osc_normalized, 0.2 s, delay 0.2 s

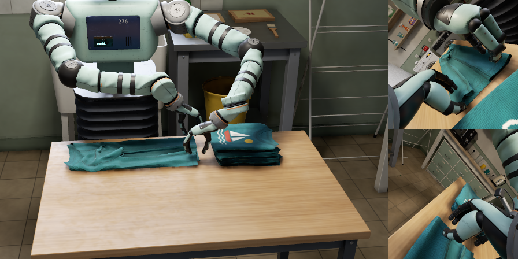R 382 246 51, 0 1 -100, 0 100 1, 20, tips 13 24 104, 17 57 105, 3 56 105. L 493 256 40, 0 -11 -99, 1 99 -11, 32, tips 13 -17 105, 17 -61 106, 3 -62 105. Base. Camera 2079 33 941, -88 12 -46, 12 99 2

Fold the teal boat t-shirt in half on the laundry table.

[-0.001, 0.010, -0.044, 0.000, 0.000, 0.000, 0.40, -0.001, -0.008, 0.001, 0.000, 0.007, 0.000, 0.000, 0.000, 0.000, -0.003, 0.004, -0.022, 0.000, 0.000, 0.000, 0.19, 0.000, 0.000, 0.000, 0.000, 0.000, 0.000, 0.000, 0.000, 0.000, 0.000, 0.000, 0.000]
